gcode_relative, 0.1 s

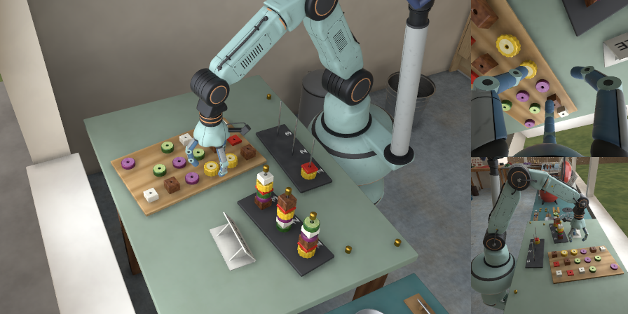R 454 85 107, -2 0 -100, 81 59 -1, 77, tips 0 -47 146, 40 23 146, -41 23 146. Base. Camera 834 995 1054, -32 -65 -69, -90 43 2

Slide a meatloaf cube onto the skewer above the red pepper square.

G91 G1 X23.2 Y-6.9 Z-5.0 A0.0 B0.1 C0.7 S77.7
